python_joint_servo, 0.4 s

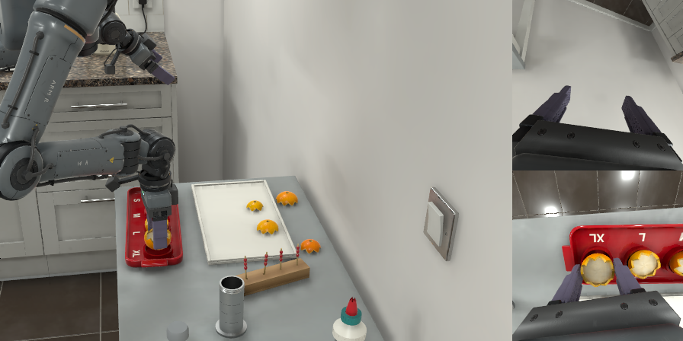R joints -38 18 -25 121 16 -79 24, 167 -176 51, 0 0 -100, 16 99 0, 57. L joints -37 9 8 138 2 -55 -7, 375 342 248, 73 18 -66, 2 96 28, 94. Torso joints 667. Base. Camera -244 -1402 854, 42 79 -45, 89 -46 3
right.servo_j([-0.668, 0.310, -0.443, 2.116, 0.282, -1.387, 0.412])
right.gripper.move(0.057)
left.servo_j([-0.642, 0.150, 0.141, 2.408, 0.043, -0.959, -0.124])
left.gripper.move(0.094)
torso.move(0.667)
base.move(0.000, 0.000, 0.000)

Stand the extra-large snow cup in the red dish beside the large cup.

right.servo_j([-0.665, 0.281, -0.426, 2.067, 0.268, -1.350, 0.400])
right.gripper.move(0.071)
left.servo_j([-0.642, 0.150, 0.141, 2.408, 0.042, -0.959, -0.123])
